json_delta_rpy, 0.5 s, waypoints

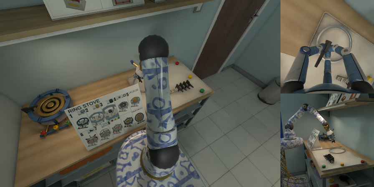R 615 -185 946, 44 -1 -90, -3 -100 -1, 3, tips 0 -13 146, 5 5 144, -6 5 144. Base. Camera 7 117 1600, 55 -28 -79, -46 -89 0

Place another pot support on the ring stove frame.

{"arm": {"position": {"x": 41.7, "y": 60.5, "z": 9.1}, "rotation": {"roll": -0.3, "pitch": -0.4, "yaw": 0.0}, "grip": 0.04, "thumb": {"thumb_x": 0.0, "thumb_y": 19.4, "thumb_z": -11.7}, "index": {"index_x": -17.4, "index_y": -12.5, "index_z": -14.7}, "middle": {"middle_x": 15.9, "middle_y": -11.3, "middle_z": -12.7}}, "base": {"forward": 0.0, "left": 1.4, "turn_left": 0.0}}
